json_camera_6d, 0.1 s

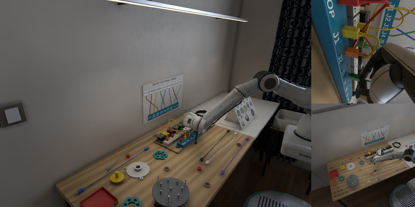R 299 169 1387, 56 24 80, -75 -27 60, 0, tips 24 54 155, 26 76 157, 9 61 105, -14 57 94, -30 55 85. Base. Camera 717, 1 -94 -35
{"arm": {"position": [0.299, 0.169, 1.387], "rotation": [-0.356, 0.934, -0.031, -0.751, -0.266, 0.605], "gripper": 0.000, "thumb": [0.024, 0.054, 0.155], "index": [0.026, 0.076, 0.157], "middle": [0.009, 0.061, 0.105], "ring": [-0.014, 0.057, 0.094], "little": [-0.030, 0.055, 0.085]}, "base": [0.000, 0.000, 0.000]}

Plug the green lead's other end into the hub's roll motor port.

{"arm": {"position": [0.299, 0.176, 1.388], "rotation": [-0.355, 0.934, -0.032, -0.751, -0.264, 0.605], "gripper": 0.000, "thumb": [0.025, 0.058, 0.153], "index": [0.027, 0.072, 0.155], "middle": [0.009, 0.062, 0.105], "ring": [-0.014, 0.057, 0.093], "little": [-0.030, 0.055, 0.084]}, "base": [0.000, 0.000, 0.000]}
